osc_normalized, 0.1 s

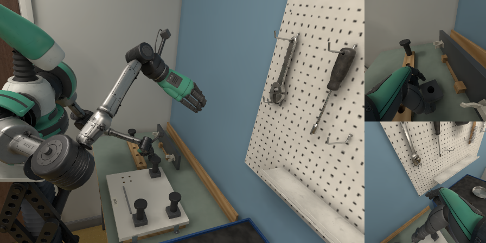R 535 -109 575, 34 66 -67, 82 -56 -13, 96, tips 15 -12 123, 21 106 124, 4 106 125, -13 107 122, -28 104 102. L 463 372 2, 41 19 -89, 44 -90 1, 44, tips 15 -6 125, 15 -87 126, 6 -43 74, -10 -40 66, -21 -39 60. Base. Camera 384 -870 852, 17 88 -44, 98 -13 11

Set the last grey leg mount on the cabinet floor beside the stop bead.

[0.000, 0.000, 0.000, 0.000, 0.000, 0.000, -1.00, 0.000, 0.000, 0.000, 0.000, 0.000, 0.000, 0.000, 0.000, 0.000, 0.000, 0.000, 0.000, 0.000, 0.000, 0.000, 0.002, 0.005, -0.008, 0.000, 0.000, 0.000, 0.37, 0.000, -0.020, 0.000, 0.000, 0.028, 0.000, 0.000, 0.000, 0.000, 0.000, 0.000, 0.000, 0.000, 0.000, 0.000, 0.000, 0.000, 0.000]
